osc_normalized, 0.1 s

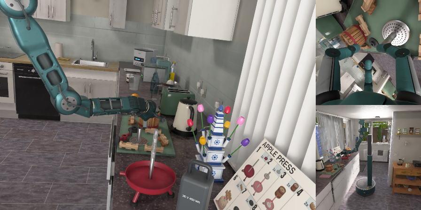R 569 313 993, 19 71 -67, -91 -13 -39, 45, tips 0 -31 152, 27 15 152, -27 15 152. Base. Camera 314 -850 1452, 24 92 -30, 97 -22 12

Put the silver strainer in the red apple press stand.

[-0.037, 0.014, -0.064, -0.016, 0.019, -0.016, 0.39, 0.000, 0.000, 0.000, 0.000, 0.000, 0.000, 0.000, 0.000, 0.000, 0.000, 0.000, 0.000]
